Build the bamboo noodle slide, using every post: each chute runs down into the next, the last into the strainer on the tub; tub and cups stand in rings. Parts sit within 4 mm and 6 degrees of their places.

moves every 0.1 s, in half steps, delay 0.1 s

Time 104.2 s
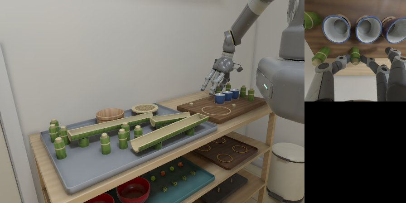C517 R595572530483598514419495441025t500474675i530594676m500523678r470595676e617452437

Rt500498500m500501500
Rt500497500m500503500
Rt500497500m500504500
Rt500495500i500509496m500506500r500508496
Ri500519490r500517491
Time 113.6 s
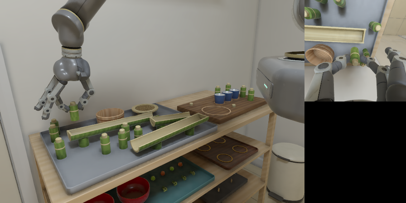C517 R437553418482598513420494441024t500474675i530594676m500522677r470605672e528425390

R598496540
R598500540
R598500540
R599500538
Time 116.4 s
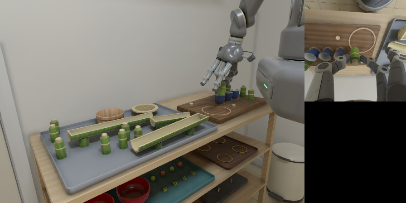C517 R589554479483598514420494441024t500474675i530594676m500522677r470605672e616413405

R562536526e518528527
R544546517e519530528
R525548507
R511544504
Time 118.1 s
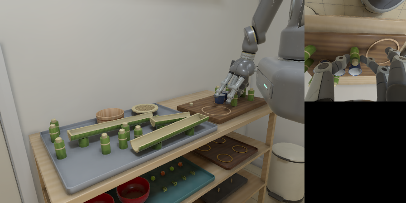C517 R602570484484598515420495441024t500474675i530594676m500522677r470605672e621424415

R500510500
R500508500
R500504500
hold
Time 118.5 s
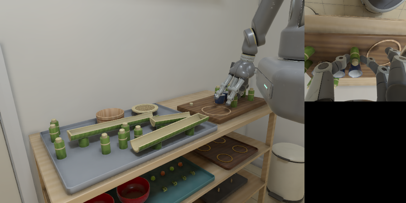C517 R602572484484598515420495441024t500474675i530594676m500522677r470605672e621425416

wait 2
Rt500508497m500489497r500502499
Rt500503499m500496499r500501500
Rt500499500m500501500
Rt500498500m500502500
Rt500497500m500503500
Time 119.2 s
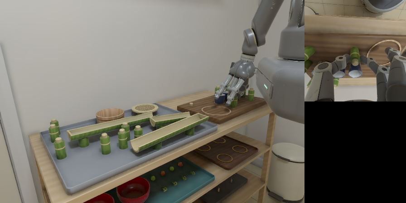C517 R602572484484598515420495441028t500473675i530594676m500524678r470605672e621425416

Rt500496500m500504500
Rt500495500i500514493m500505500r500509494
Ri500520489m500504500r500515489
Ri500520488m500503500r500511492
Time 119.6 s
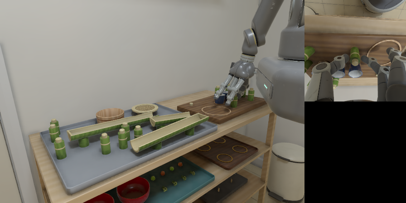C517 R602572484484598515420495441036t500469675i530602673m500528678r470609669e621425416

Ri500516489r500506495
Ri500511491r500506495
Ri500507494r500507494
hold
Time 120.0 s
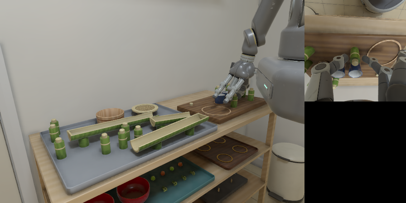C517 R602572484484598515420495441040t500467675i530622659m500531678r470622660e621425416

Rr500503497
Ri500501499
hold
Rr500503497
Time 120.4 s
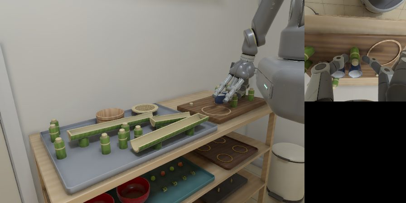C517 R602572484484598515420495441040t500467675i530624657m500531678r470622660e621425416

Rr500504496
R500500497
hold
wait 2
R500472500
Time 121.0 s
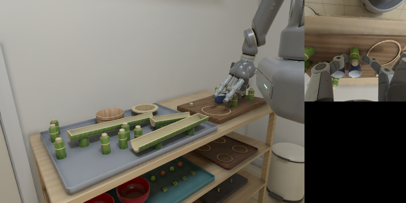C517 R602572484484598515420495441040t500467675i530624657m500531678r470622660e621425416

R496440498t500498500m500502500
R481420493
R458420486
R431442478
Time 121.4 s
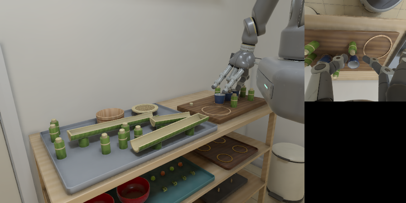C517 R597556483484597515420496441043t500466675i530625657m500532678r470622660e617415407

R410470469
R400490467
R399498466
R402500466
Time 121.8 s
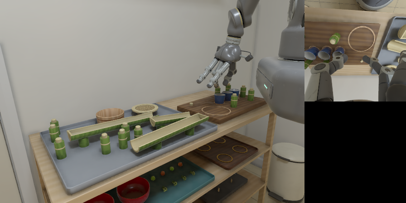C517 R576553476484598515419496441043t500465675i530625657m500532678r470622660e605409404

R402500466
R399500466
R399500466
R399500466
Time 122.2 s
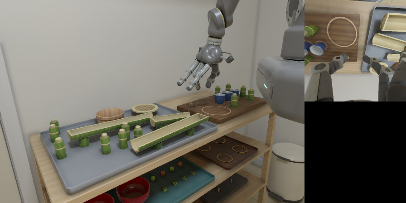C517 R554553468484598515419496441043t500465675i530625657m500532678r470622660e592407403

R400498464498500501500
R400500464
R400500467
R399500466
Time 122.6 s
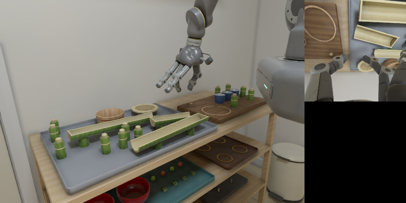C517 R532553460484598514419495441043t500465675i530625657m500532678r470622660e579407401

R400500464
R399500466
R399498466
R399498466
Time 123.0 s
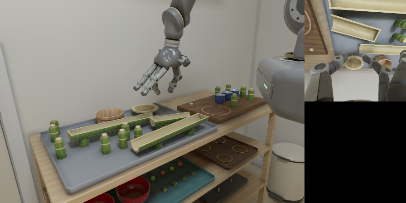C517 R509553453484598514419495441043t500465675i530625657m500532678r470622660e565408399

R400500464
R400500464
R399500466
R402500466
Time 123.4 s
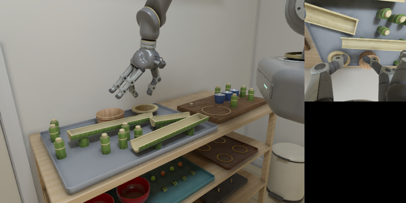C517 R487553445484598514419495441043t500465675i530625657m500532678r470622660e552412396

R399498466
R399500466
R402500466
R402500466
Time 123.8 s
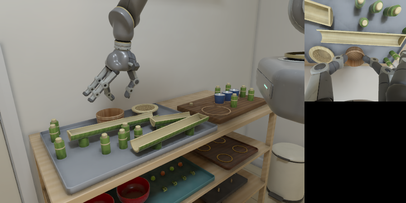C517 R465553437484598514419495441043t500465675i530625657m500532678r470622660e539417393

R399498466
R399500466
R400500464
R402500466
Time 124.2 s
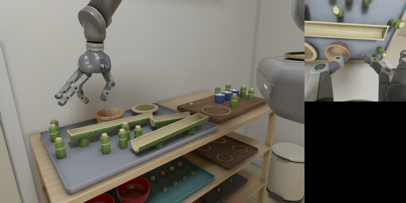C517 R445553430484598514419495441043t500465675i530625657m500532678r470622660e530423391

R400500467500498503500
R399502466
R402506466
R413524470
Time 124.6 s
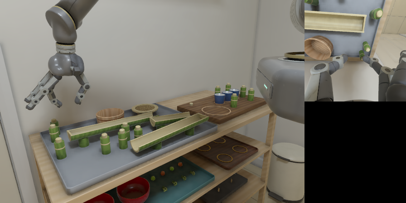C517 R420553422484598513420495441043t500465675i530625657m500532678r470622660e514439386

R431546475
R458556486
R483550496
R498528501
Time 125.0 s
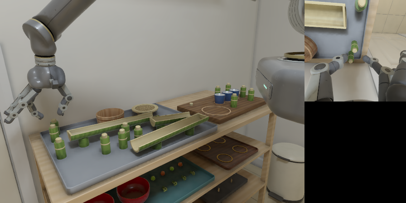C517 R410564418484598513420495441043t500465675i530625657m500533678r470622660e506452384

R501508502
hold
hold
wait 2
R501500502
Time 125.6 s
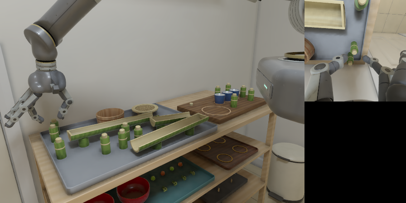C517 R410565418483598514420494440043t500465675i530625657m500532678r470622660e506452385

R500500503
hold
hold
hold
R500516500
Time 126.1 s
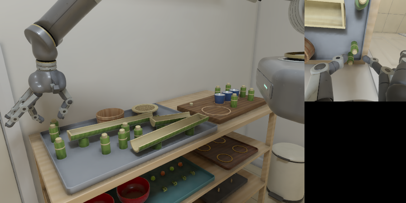C517 R410565418483598514420494440043t500465675i530625657m500532678r470622660e506452385

R501532502
R501540502
R500538500
R502536499
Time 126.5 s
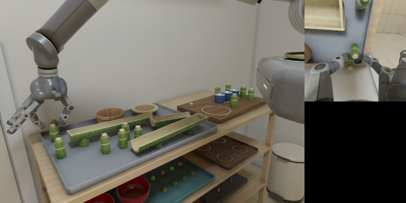C517 R410572419483598513420494440043t500465675i530625657m500533678r470622660e505456385

R500530500
R500516503
R501504502
hold
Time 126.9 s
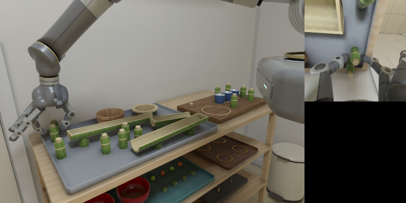C517 R410577419483598513420494440043t500465675i530625657m500532678r470622660e504459386

Rt500503500m500497500r500503497
Rt500511500m500489500
Rm500489500
Rt500501500m500498500
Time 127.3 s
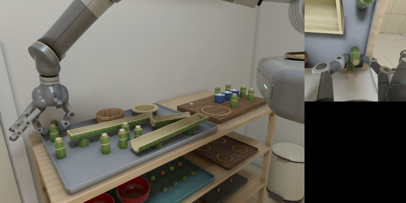C517 R410577419483598513420494440028t500473675i530625657m500525678r470621660e504459386

Rt500505499i500496504m500493498r500501499
Rt500508497i500493506m500486495r500498502
Rt500512496i500493506m500483494r500494505
Rt500511497i500492506r500493505
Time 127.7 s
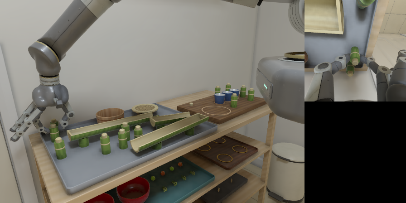C517 R410577419483598514420494440024t500474675i530619662m500522677r470618663e504459386

Ri500492506r500492506
Ri500492506r500494504
Ri500492505r500494504
R500494500i500492505
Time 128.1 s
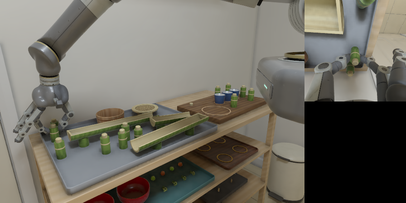C517 R410577419483598514420494440024t500475675i530609669m500522677r470609670e504459386

R503470500i500493504r500495503
R510442505i500493504
R530424516
R555424529i500496502r500497501
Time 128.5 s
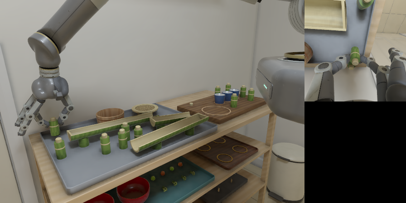C517 R413566420483598514420494440024t500475675i530601674m500522677r470604672e507450386

R574442539
R587466549i500497501r500497502
R594486551i500497501r500495502
R594496551500502497500
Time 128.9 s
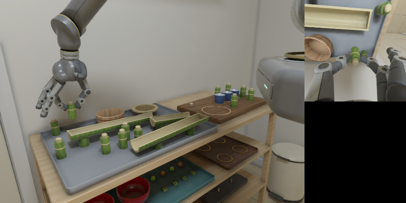C517 R428558429482597514420494440024t500475675i530598675m500522677r470601674e517438390

R595500552i500497501r500498501
R595500552r500497501
R595500552
R595500552
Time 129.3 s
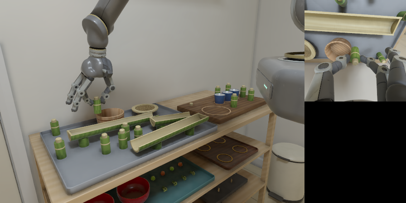C517 R452557442483597514420495441024t500475675i530594676m500522677r470595676e531426397

R594500551
R594500551
R594500551
R595500552500500497500
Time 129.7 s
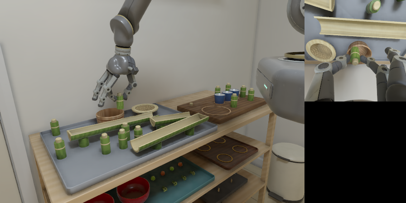C517 R473557453483598514420495441024t500475675i530594676m500522677r470594676e543421403

R594500554
R594500554
R595500552
R595500552
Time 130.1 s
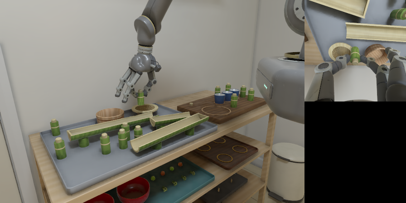C517 R494558465484598515420496441024t500475675i530594676m500522677r470594676e556419409

R594500551
R595500552
R595500552
R595500552
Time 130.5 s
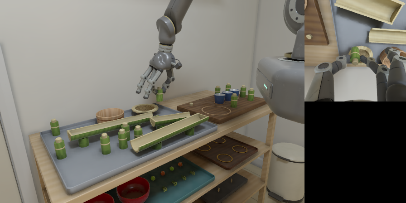C517 R515557477484598515420496441024t500475675i530594676m500522677r470594676e569418414

R594500551502500499500
R593500552
R595504552
R591510551
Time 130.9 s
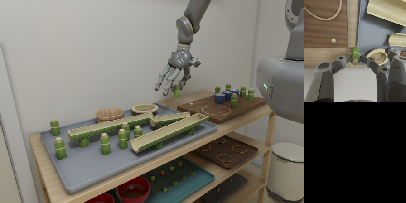C517 R537558488485598515420496441024t500475675i530594676m500522677r470594676e582419418

R579518543
R561526534
R540536521
R522540510
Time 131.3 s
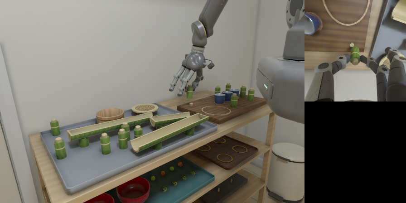C517 R551564496484598515420496441024t500475675i530594676m500522677r470594676e591425424

R508526503
hold
hold
hold
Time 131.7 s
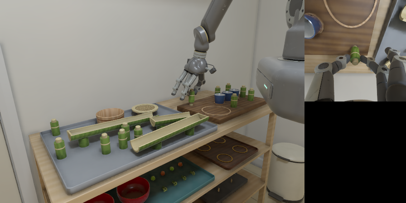C517 R552567497485598515420497441024t500475675i530594676m500522677r470594676e591427425

hold
hold
R499500498
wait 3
R500502500
R500506500502500499500
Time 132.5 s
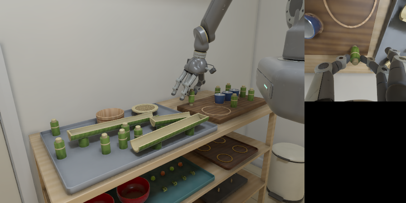C517 R551567497485598515420497441024t500475675i530594676m500522677r470594676e591427426

R500510500
R499512498
R500510500
R500510500
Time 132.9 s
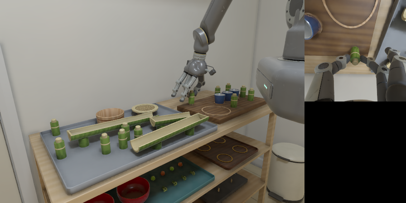C517 R551569496485598516420497441024t500475675i530594676m500522677r470594676e590428426

R500510500
R500510500
R500508500
hold
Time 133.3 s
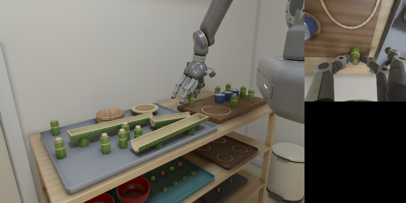C517 R551572497485598516420497441024t500475675i530594676m500522677r470594676e589429428

hold
Rt500508498m500489497
Rt500503499m500496499
Rt500499500m500501500
Rt500498500m500502500
Rt500497500m500503500
Rt500496500m500504500
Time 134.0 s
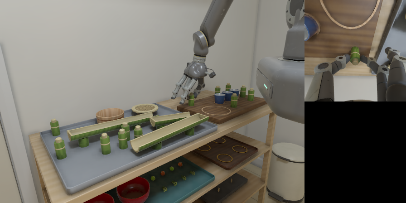C517 R551572497485598516420497441028t500473675i530594676m500525677r470594676e589429428

Rt500495500i500514493m500505500r500514493
Ri500520489r500520489
Ri500522486m500503500r500520488
Ri500516489r500516489
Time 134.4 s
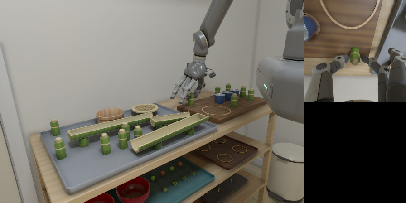C517 R551572497485598516420497441038t500468676i530609669m500529678r470610668e589429428

Rt500499500i500511492r500511491
Ri500506495r500507494
Rr500503497
Ri500502498r500503497
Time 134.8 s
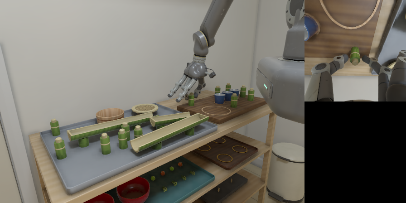C517 R551572497485598516420497441040t500467676i530622659m500531678r470621661e589429428

Ri500504497r500505496
R502496499
R500470500i500502498r500504496
R496440498t500498500m500502500r500501499
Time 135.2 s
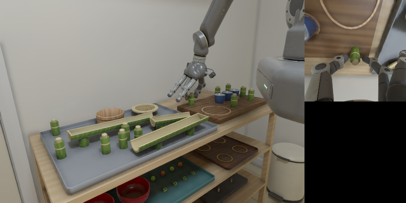C517 R551571496485598516420497441040t500467676i530624657m500531678r470624657e590428426

R478420490
R456420480501500502500
R428444469
R409474459500500503500
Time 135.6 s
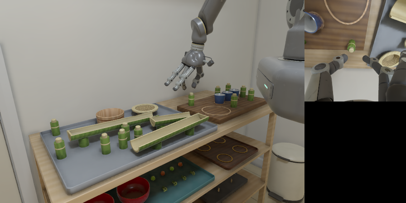C517 R545554494484597517419498441043t500465676i530625657m500532678r470625657e586418417

R400494457
R400498457501500502500
R401498456
R401500456501500502500
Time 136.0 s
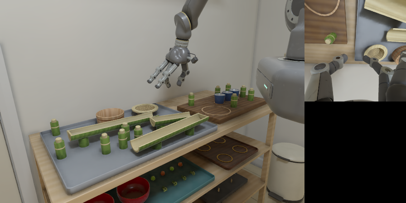C517 R523553484483597517419497441044t500465676i530625657m500533678r470625657e574416414

R401500456503500503500
R401500456
R401498456503500503500e434504475
R401500456
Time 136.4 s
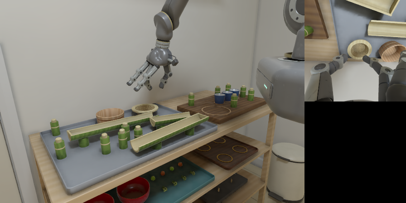C517 R501553474482597519419496441044t500465676i530625657m500533678r470625657e560417409

R400500457
R401500456501500502500
R401500456503500503500
R401498456503500503500
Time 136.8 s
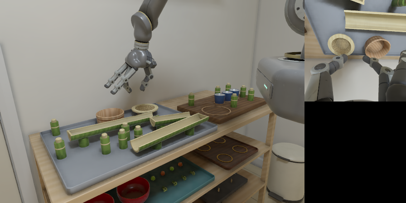C517 R478553465481596520419496441044t500465676i530625657m500533678r470625657e546420404

R401500456503498503500
R401500456503498503500
R401500456503500503500
R400500455
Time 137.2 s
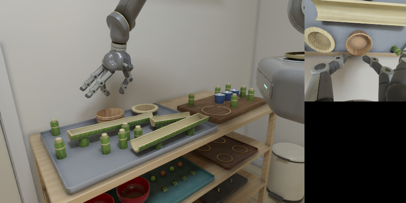C517 R456553455479595521419495441044t500465676i530625657m500533678r470625657e534425398

R401500456503500503500
R400500457
R401498456503500503500
R401500456
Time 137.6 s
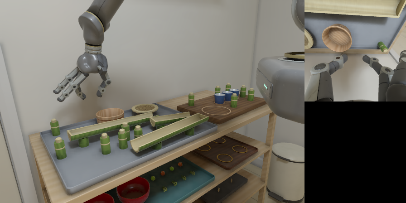C517 R434553445478595522419495441044t500465676i530625657m500533678r470625657e521433392

R401502456503500503500
R402506458
R413524461503500503500
R428544469
